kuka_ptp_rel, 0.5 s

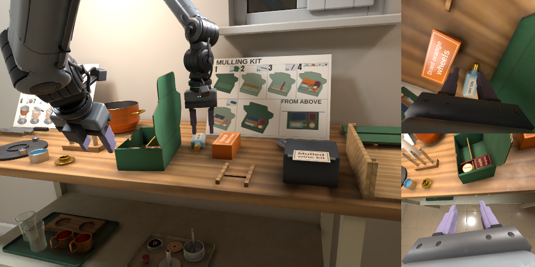R joints 30 50 -127 120 27 -28 -149, 101 -75 131, 19 60 -78, 89 -44 -12, 50. L joints 67 14 -122 78 -49 -14 -137, 402 99 74, 0 0 -100, -93 37 0, 42. Torso joints 781. Base. Camera 137 -738 336, 28 91 -30, 95 -31 -6

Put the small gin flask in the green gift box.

L: PTP_REL {A1 -1.68, A2 0.10, A3 -1.03, A4 -0.62, A5 1.86, A6 -0.98, A7 -0.73}
L: GRIP(37.2)
